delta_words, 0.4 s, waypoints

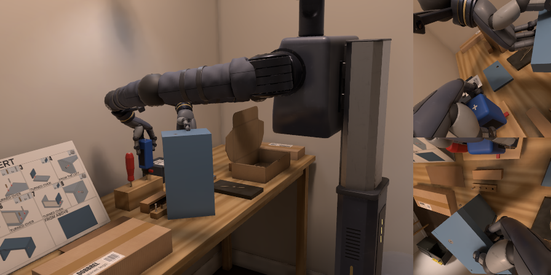R -75 301 1357, 30 0 -95, -14 99 -4, 9, tips 17 35 123, 22 61 125, 4 59 125, -12 57 121, -26 56 109. L -244 379 1451, 4 100 -5, -57 -2 -82, 54, tips 16 -11 124, 24 -80 126, 7 -80 125, -10 -41 58, -22 -40 52. Base. Camera 569, -1 23 97, 100 4 0

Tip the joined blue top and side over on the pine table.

R right 0 tipaway 0 close 9t502536481i499482493m501484491r500495498l500499500 L left 1 up 58 near 1 tipaway 8 ccw 3 tipright 4 open 12t499505500i500493500m500493500r500501505l501502507 B500500500
